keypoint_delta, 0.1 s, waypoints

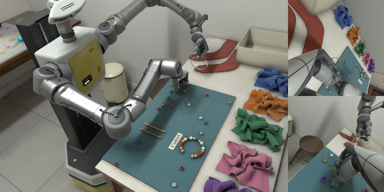R 102 771 944, 1 100 1, 50 -1 87, 10, tips 17 32 122, 18 70 124, 7 47 80, -11 44 72. L 212 646 1043, -44 17 -88, -59 -80 14, 1, tips 17 -39 134, 18 -63 135, 7 -49 68, -11 -47 60. Camera 786, -7 65 76, 99 11 0

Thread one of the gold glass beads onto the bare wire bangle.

R500504500503499503499499495t500500500i500500500m500501500r500500500 L501499500502507500497499501t505484494i502516494m500500500r500500500
